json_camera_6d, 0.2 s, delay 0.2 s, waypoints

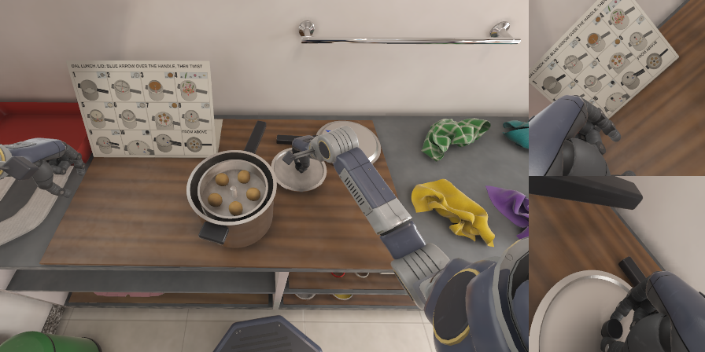R 108 -33 790, 0 58 82, -34 -77 55, 7, tips 15 32 124, 16 64 125, 7 44 68, -10 40 60, -21 39 54. L -395 10 530, 0 58 81, -12 81 -58, 23, tips 15 -21 124, 15 -74 125, 6 -43 74, -10 -40 66, -21 -39 60. Base. Head -9 54. Camera 694, 0 -58 -82
{"right": {"position": [0.108, -0.033, 0.790], "rotation": [-0.942, 0.276, -0.193, -0.337, -0.767, 0.546], "gripper": 0.007, "thumb": [0.015, 0.032, 0.124], "index": [0.016, 0.064, 0.125], "middle": [0.007, 0.044, 0.068], "ring": [-0.010, 0.040, 0.060], "little": [-0.021, 0.039, 0.054]}, "left": {"position": [-0.395, 0.010, 0.530], "rotation": [0.993, 0.100, -0.066, -0.120, 0.808, -0.577], "gripper": 0.023, "thumb": [0.015, -0.021, 0.124], "index": [0.015, -0.074, 0.125], "middle": [0.006, -0.043, 0.074], "ring": [-0.010, -0.040, 0.066], "little": [-0.021, -0.039, 0.060]}, "base": [0.000, 0.000, 0.000], "head": [-0.148, 0.951]}

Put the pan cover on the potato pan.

{"right": {"position": [0.107, -0.050, 0.766], "rotation": [-0.940, 0.278, -0.198, -0.341, -0.764, 0.548], "gripper": 0.000, "thumb": [0.017, 0.053, 0.116], "index": [0.019, 0.044, 0.118], "middle": [0.007, 0.044, 0.066], "ring": [-0.010, 0.041, 0.058], "little": [-0.021, 0.040, 0.052]}, "left": {"position": [-0.396, 0.010, 0.530], "rotation": [0.992, 0.111, -0.067, -0.130, 0.801, -0.585], "gripper": 0.023, "thumb": [0.015, -0.021, 0.124], "index": [0.015, -0.072, 0.125], "middle": [0.006, -0.044, 0.073], "ring": [-0.010, -0.040, 0.066], "little": [-0.021, -0.039, 0.060]}, "base": [0.000, 0.000, 0.000], "head": [-0.146, 0.951]}
